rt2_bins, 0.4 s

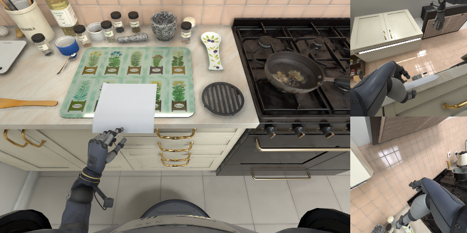R 591 -258 446, 78 44 -44, 56 -81 17, 96, tips 15 -12 123, 21 106 124, 4 106 125, -13 107 122, -28 104 102. L 385 183 -3, 82 -49 -29, -34 0 -94, 21, tips 15 -22 125, 15 -72 125, 6 -43 74, -10 -40 66, -21 -39 59. Camera 119 0 546, 53 0 -85, 0 -100 0

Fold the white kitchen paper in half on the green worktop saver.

0 128 128 128 128 128 128 0 128 128 128 128 128 128 128 128 128 128 128 128 128 128 128 147 130 129 128 120 124 230 128 122 127 129 134 127 128 128 127 128 128 128 128 128 128
